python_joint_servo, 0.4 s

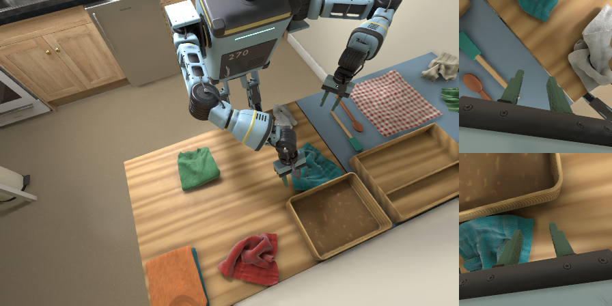R joints 111 11 -107 64 78 -56 59, 674 -55 873, 39 10 -91, 3 -99 -10, 46. L joints 117 62 -100 124 85 -69 9, 443 234 942, 17 -20 -96, -81 -59 -1, 40. Torso joints 435. Base. Camera 888 -363 1704, -45 13 -88, 36 93 -5
right.servo_j([1.939, 0.200, -1.862, 1.116, 1.362, -0.969, 1.032])
right.gripper.move(0.046)
left.servo_j([2.047, 1.080, -1.739, 2.160, 1.481, -1.201, 0.155])
left.gripper.move(0.040)
torso.move(0.435)
base.move(0.000, 0.000, 0.000)

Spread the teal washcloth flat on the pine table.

right.servo_j([1.927, 0.177, -1.859, 1.075, 1.350, -0.961, 1.051])
left.servo_j([2.046, 1.081, -1.739, 2.159, 1.482, -1.199, 0.152])
